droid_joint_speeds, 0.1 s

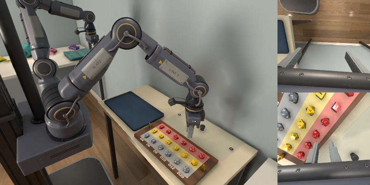R joints 1 45 -41 79 13 53 5, 500 -439 848, 0 0 -100, 68 74 0, 24. L joints -12 2 -20 103 -20 73 -3, 371 329 1039, 0 0 -100, 0 100 0, 110. Torso joints 486. Base. Camera 32 -793 1363, 46 74 -49, 84 -53 -2

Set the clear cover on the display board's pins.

[0.09, 0.17, 0.20, -0.40, -0.13, 0.20, -0.45, 0.68, 0.00, 0.00, 0.00, 0.00, 0.00, 0.00, 0.00, 0.00, 0.000, 0.000, 0.000, 0.00]
